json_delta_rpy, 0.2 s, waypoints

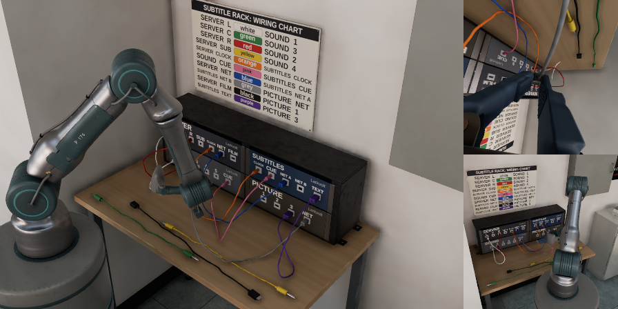R 446 -204 186, 65 53 -54, -57 82 11, 15. Base. Camera -738 -980 1170, 76 40 -52, 46 -89 -1

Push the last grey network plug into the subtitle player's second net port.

{"arm": {"position": {"x": 17.0, "y": -52.1, "z": 23.5}, "rotation": {"roll": 0.3, "pitch": -0.4, "yaw": -8.0}, "grip": 0.09}}
